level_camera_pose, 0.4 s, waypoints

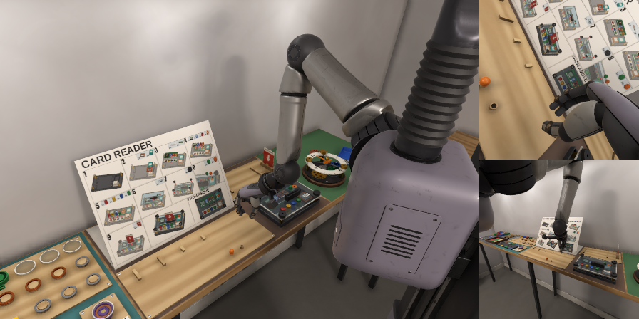R 61 653 762, 0 100 0, -90 0 44, 18, tips 13 24 105, 20 54 105, 5 54 105, -8 34 56. Base. Camera 724, 3 52 85, 100 -6 0
R515663441500600500410500544018t500500500i500500500m500500500r500500500 B500500500

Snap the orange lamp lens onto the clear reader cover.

R506665419500600499405500531018
